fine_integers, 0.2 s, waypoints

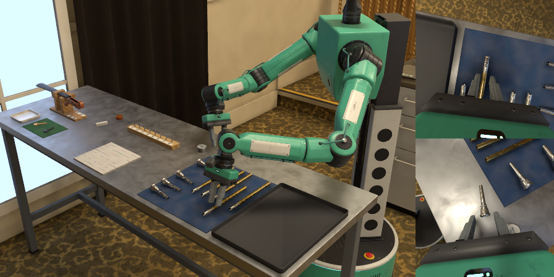R 612 202 886, -10 48 -87, 90 42 12, 43. L 651 622 883, 23 24 -94, 71 -70 -1, 22. Camera 706 1985 1782, -2 -90 -44, -100 3 -2
61206,20151,88630,-14406,-23323,-5166,4263,65111,62171,88329,-27361,-11429,-4652,2186

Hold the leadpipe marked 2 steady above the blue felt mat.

61091,20637,87611,-14418,-23327,-5192,4263,65329,62425,87269,-27344,-11423,-4677,2187
